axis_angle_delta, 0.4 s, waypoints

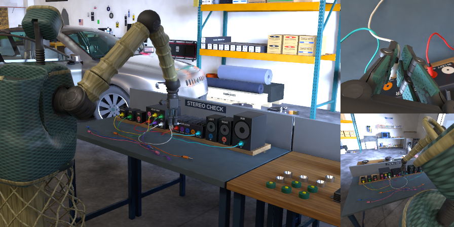R 730 -326 123, 0 -1 -100, 74 67 -1, 11. Camera -1292 -1556 711, 83 51 -22, 53 -85 1

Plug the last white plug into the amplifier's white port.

position: 3.9 7.0 -0.6; rotation: 0.01 0.01 1.00 21.4; gripper: 0.0
